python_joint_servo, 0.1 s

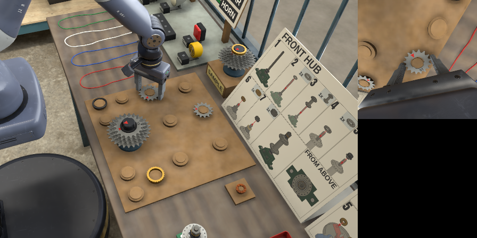R joints 5 47 95 0 38 -44, 486 -39 18, -1 0 -100, -63 77 0, 68. Torso joints 506. Base. Camera 213 -766 828, 30 56 -77, 92 -40 7
arm.servo_j([0.091, 0.822, 1.660, -0.002, 0.665, -0.774])
arm.gripper.move(0.068)
torso.move(0.506)
base.move(0.000, 0.000, 0.000)

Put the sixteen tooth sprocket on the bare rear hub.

arm.servo_j([0.090, 0.808, 1.658, -0.002, 0.681, -0.774])
arm.gripper.move(0.056)
